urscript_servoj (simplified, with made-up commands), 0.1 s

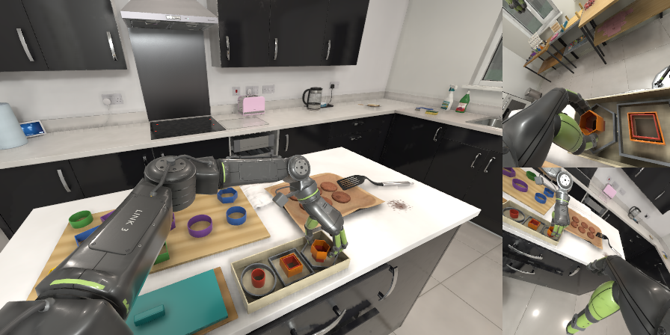R joints 84 55 -42 107 -87 95 -170, 449 -231 1197, 0 0 -100, 76 65 0, 96, tips 15 -12 123, 21 106 124, 4 106 125, -13 107 122, -28 104 102. L joints 96 31 -102 70 132 -64 -68, 547 98 995, 2 -1 -100, 9 100 0, 38, tips 15 -20 124, 23 -74 125, 7 -74 125, -10 -42 56, -22 -42 51. Torso joints 443. Base. Camera 102 46 1442, 76 46 -46, 52 -86 0
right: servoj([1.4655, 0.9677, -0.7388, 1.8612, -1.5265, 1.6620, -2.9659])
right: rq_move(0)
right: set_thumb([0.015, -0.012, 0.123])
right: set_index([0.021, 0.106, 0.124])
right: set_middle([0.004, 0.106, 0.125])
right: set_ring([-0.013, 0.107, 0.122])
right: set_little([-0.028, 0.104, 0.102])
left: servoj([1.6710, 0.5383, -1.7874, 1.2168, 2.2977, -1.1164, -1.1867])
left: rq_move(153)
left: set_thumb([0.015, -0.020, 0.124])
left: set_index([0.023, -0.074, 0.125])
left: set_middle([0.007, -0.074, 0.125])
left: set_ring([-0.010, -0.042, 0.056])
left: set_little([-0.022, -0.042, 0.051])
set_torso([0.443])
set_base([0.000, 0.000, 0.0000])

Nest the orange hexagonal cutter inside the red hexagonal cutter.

left: servoj([1.6466, 0.5369, -1.7853, 1.2146, 2.2869, -1.1015, -1.1966])
left: rq_move(193)
left: set_thumb([0.015, -0.029, 0.123])
left: set_index([0.023, -0.069, 0.125])
left: set_middle([0.006, -0.069, 0.124])
left: set_ring([-0.010, -0.043, 0.056])
left: set_little([-0.021, -0.041, 0.051])
set_base([0.000, 0.000, 0.0001])
